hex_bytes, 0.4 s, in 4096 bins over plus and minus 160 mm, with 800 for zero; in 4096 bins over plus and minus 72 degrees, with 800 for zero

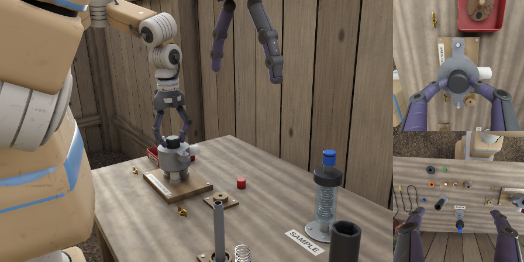R 64 80 513, 0 100 0, -49 0 87, 126, tips 0 -74 146, 0 74 147. L -87 336 908, 0 100 -1, 86 0 52, 37, tips 0 27 146, 0 -27 147. Base. Camera 1296, -2 33 95, 100 6 0

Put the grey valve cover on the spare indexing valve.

8008008008008008000008008008008008008007D87F76C08017FE7F29F680084E8038007C4804800800800
